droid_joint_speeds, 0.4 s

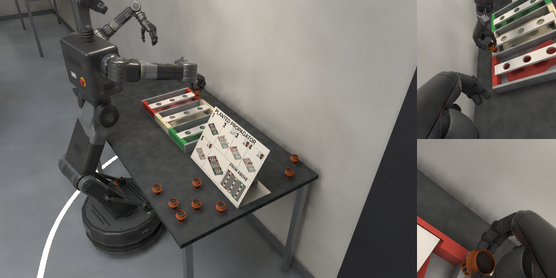R joints 79 26 -101 84 43 -64 83, 578 -109 128, 0 0 -100, 99 -15 0, 29, tips 15 24 124, 24 66 125, 7 70 126, -10 42 56, -22 41 51. L joints 66 41 -31 70 89 -103 -55, 523 297 333, -1 0 -100, -20 98 0, 72, tips 15 -3 124, 24 -90 126, 6 -90 125, -10 -40 66, -21 -39 60. Torso joints 392. Base. Camera -693 -1580 1157, 55 59 -59, 73 -68 1

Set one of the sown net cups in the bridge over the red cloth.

[0.00, -0.21, -0.01, -0.04, -0.01, -0.01, -0.01, 0.85, 0.003, 0.002, -0.001, 0.000, 0.000, 0.000, -0.001, -0.003, 0.000, 0.001, 0.000, -0.003, -0.001, 0.003, -0.003, 0.00, 0.00, 0.00, 0.00, 0.00, 0.00, 0.00, 0.25, 0.000, 0.000, 0.000, 0.000, 0.000, 0.000, 0.000, 0.000, 0.000, 0.000, 0.000, 0.000, 0.000, 0.000, 0.000, 0.000, 0.000, 0.000, 0.000]
